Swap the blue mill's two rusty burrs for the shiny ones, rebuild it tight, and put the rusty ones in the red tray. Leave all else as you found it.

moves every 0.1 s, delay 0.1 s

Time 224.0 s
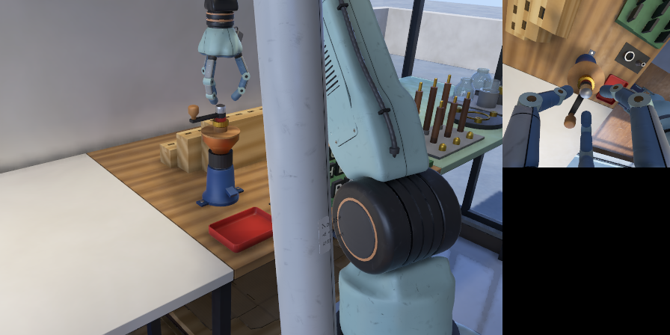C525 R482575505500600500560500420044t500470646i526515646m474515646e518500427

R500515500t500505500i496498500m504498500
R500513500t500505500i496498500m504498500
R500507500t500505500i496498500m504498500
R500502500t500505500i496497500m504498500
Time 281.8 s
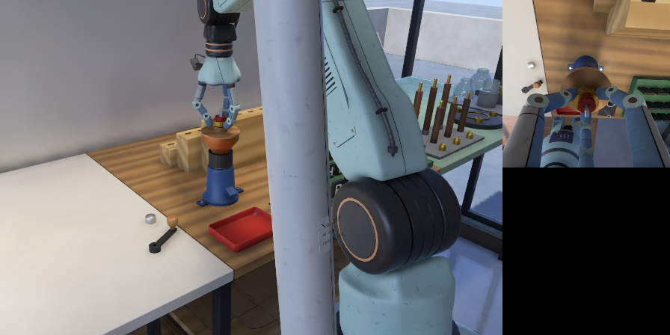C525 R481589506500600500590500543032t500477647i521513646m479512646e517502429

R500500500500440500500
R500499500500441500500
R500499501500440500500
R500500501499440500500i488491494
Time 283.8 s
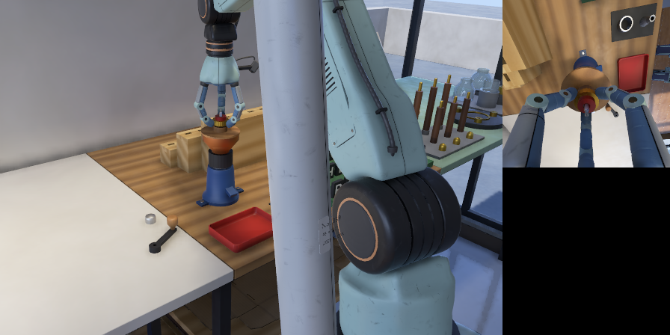C525 R482588506500600500516500401032t500476647i521512646m479512646e517502430

R500499500500498500500
hold
Rt500512495m512492495
hold
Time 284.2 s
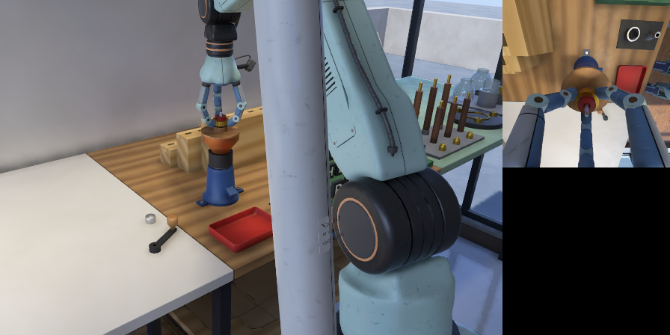C525 R482588506500600500520500402032t500477647i521512646m479512646e517502429

hold
R500499500500501500500t500506498i493496498m506496498
R500500500500506500500t500499500i499500500m500500499
R500500500500525500500t500498500i502501500m498501500
R500500500500546500500t500496500i503502500m496502500
R500500500500556500500t500494500i504503500m495502500
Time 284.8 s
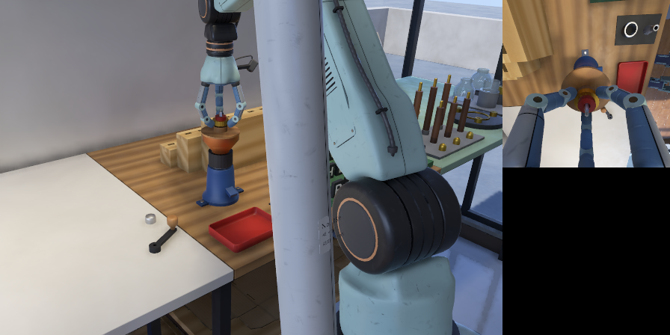C525 R482588506500600500494500400036t500474647i523513647m478513646e517502430

R500500500501559500500m496502500
R500500500501560500500m498501500
R500500499500560500500
R500500500500560500500
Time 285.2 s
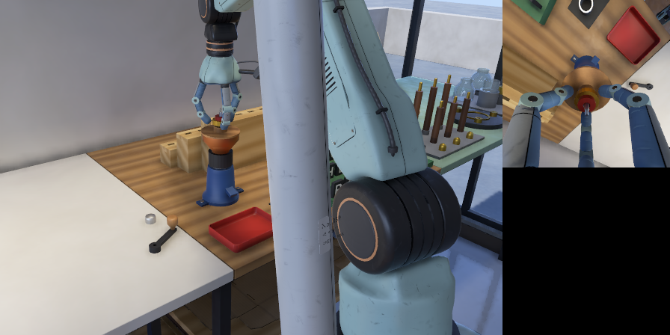C525 R481588506500600500420500441045t500469647i527515647m474515646e517502429

R500500500500561500500
R500500500500560500500
R500500500500560500500
R500500500500559500500
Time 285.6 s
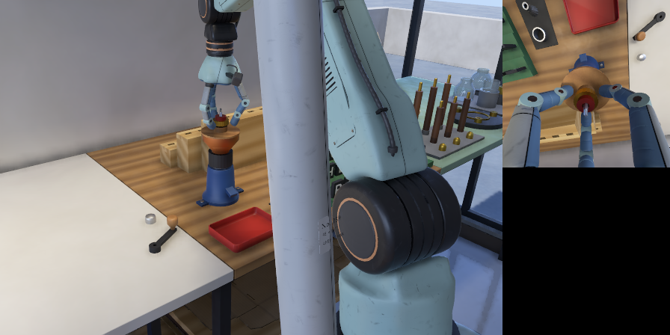C525 R482588506500600500403500526045t500469647i527515647m474515646e517502429

R500500500501561500500
R500500500501560500500
R500500500500559500500
R500500500500561500500
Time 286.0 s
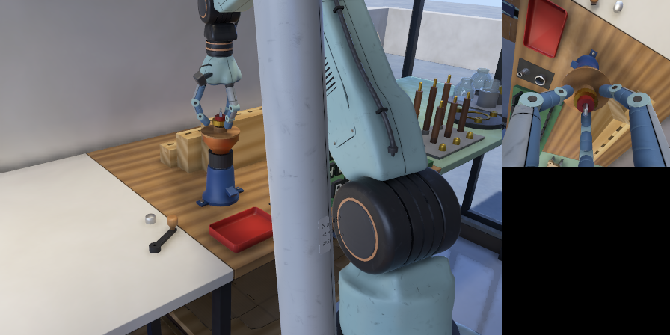C525 R481588506500600500460500592045t500469647i527515647m474515646e517502429

R500500500501561500500
R500500500501559500500
R500500500500560501500
R500500500500561501500
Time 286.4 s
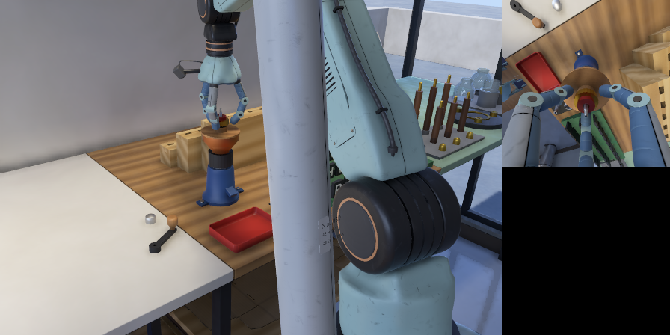C525 R481588506500600500547500588045t500469647i527515647m474515646e517502429

R500500500501560500500
R500500500501560499500
R500500500500561500500
R500500500500560500500
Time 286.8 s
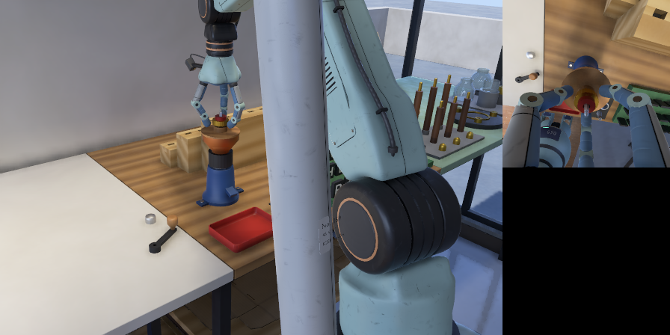C525 R481588506500600500598500518045t500469647i527515647m474515646e517502429

R500500500500559500500
R500500500501561500500
R500500500501556500500
R500500500500535500500
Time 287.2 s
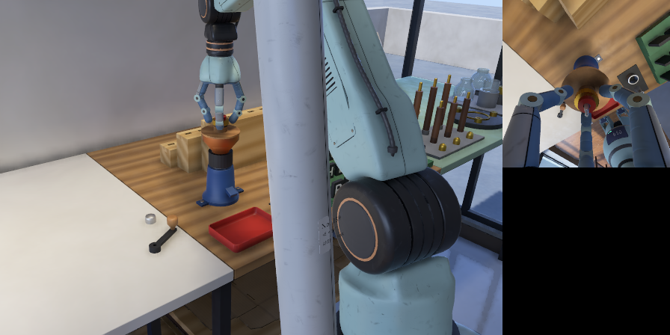C525 R482588506500600500575500434045t500469647i527515647m474515646e517502429

hold
R500500500500502500500
hold
hold
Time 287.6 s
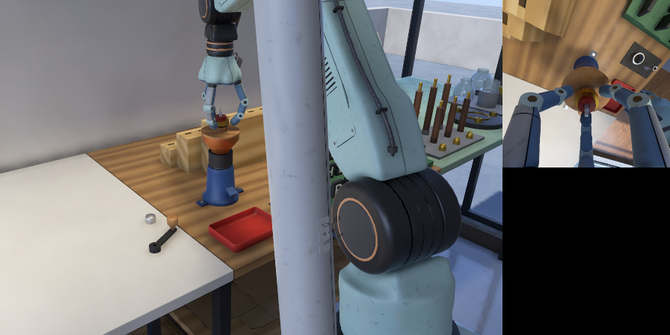C525 R482588506500600500560500420045t500469647i527515647m474515646e517502429

R500500500500498500500t500506500i495497500m504498501
hold
R500500500500498500500t500506500i495497500m504498500
R500500500500494500500t500506500i495497500m505497500
